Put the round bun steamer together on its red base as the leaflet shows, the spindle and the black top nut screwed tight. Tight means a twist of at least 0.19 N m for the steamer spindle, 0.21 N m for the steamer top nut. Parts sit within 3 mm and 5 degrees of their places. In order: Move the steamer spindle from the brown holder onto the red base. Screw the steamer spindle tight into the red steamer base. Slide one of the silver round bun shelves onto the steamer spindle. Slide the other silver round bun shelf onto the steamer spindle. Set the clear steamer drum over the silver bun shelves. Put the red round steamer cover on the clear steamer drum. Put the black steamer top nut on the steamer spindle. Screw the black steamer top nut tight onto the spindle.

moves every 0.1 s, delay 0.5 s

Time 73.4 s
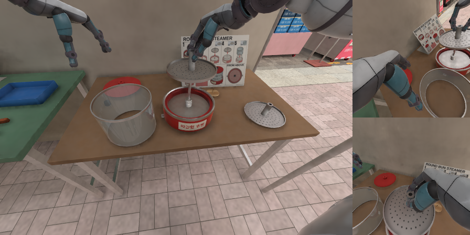C547 R514548373454588496485497599015t522540653i534576655m509575654e649515301 L424545368516598493461500408119t521514652i530370654m506370654e363556265

R500529499
R500526499
R500521500
R500518500
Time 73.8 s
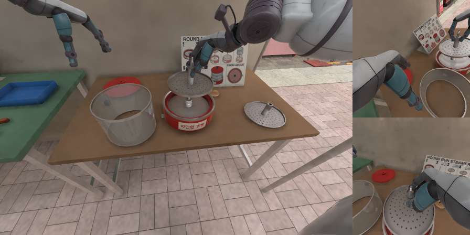C547 R514565373454588496485497599015t522540653i534576655m509574654e650520301 L424545368516599493461500408119t521514652i530370654m506370654e363556265

R500513500t504529490i497481493m500489495
R500508500
R500504499
hold
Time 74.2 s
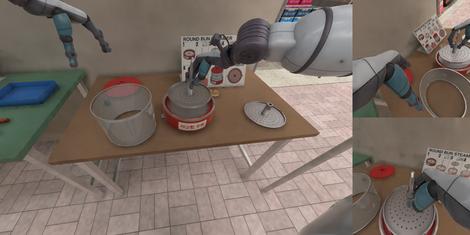C547 R514577373454588496485497599015t522540653i534576655m509575654e650523302 L424545368516598493461500408119t521514652i530370654m506370654e363556265

hold
R500499500
hold
hold
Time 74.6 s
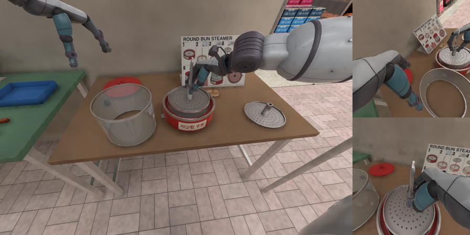C547 R514583373454588496485497599015t522539653i535576655m509575654e650524302 L424545368516598493461500408119t521514652i530370654m506370654e363556265

hold
R500500500t504525491i496484494m499491495
R499502500t501511497i498493498m500496498
Rt500499500i501500500m500501500
Ri501500500
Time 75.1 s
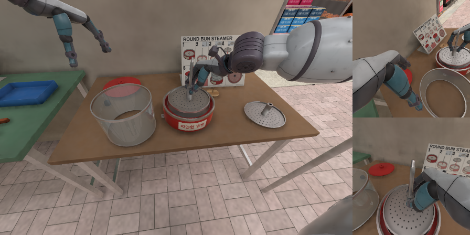C547 R514583373454588496485497599015t522540653i535576655m509575654e650524302 L424545368516598493461500408119t521514652i530370654m506370654e363556265

R500501500t500499500i500501500m500501500
R500500500m500501500
R503498500t500498500i500502500m500503500
R507496501t500495500i500506499m500507500
R511494502t500491500i499510499m500509501
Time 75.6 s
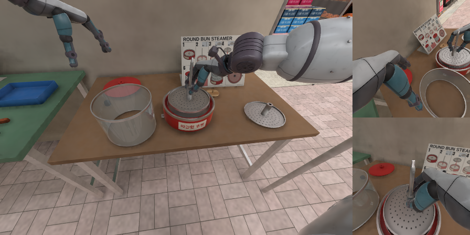C547 R514583373453588496485497599018t522538653i535577655m509576654e650524303 L424545368516598493461500408119t521514652i530370654m506370654e363556265

R515493502t500490500i498512499m500511501
R519491503t500492500i499509500m500509500
R523490503i500504500
R527491503500502500500
R532494502500504501500
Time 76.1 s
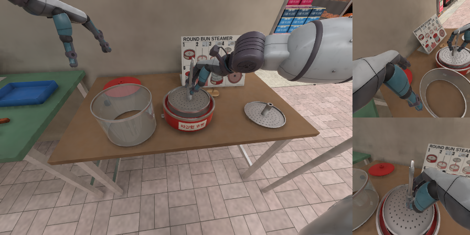C547 R516583373454588496485497599024t522536653i535580655m509579654e651524301 L424545368516598493461500408119t521514652i530370654m506370654e363556265

R538498500500505501500
R543501499499506502500
R547504498499507502500
R551506498499508502500
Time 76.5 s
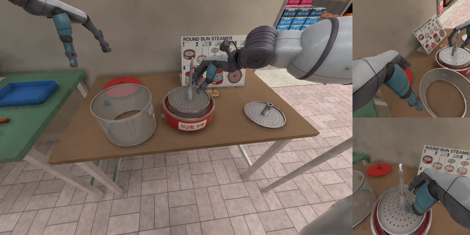C547 R523579374453588496486497599045t521526653i534592655m509591654e655528295 L424545368516598493461500408119t521514652i530370654m506370654e363556265

R554507497500508501500e515536454
R556507497500508501500e512535453
R556508497499508502500e509532454
R555508497499508502500e506531456
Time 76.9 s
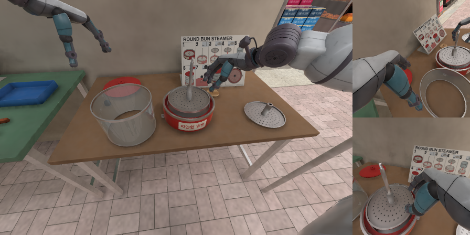C547 R538578374452588499492497600046t521525653i534592655m509591654e662538283 L424545368516598493461500408119t521514652i530370654m506370654e363556265

R556509497499509501500e504527458
R556509497499509501500
R556510497500508502500
R555511497500508502500
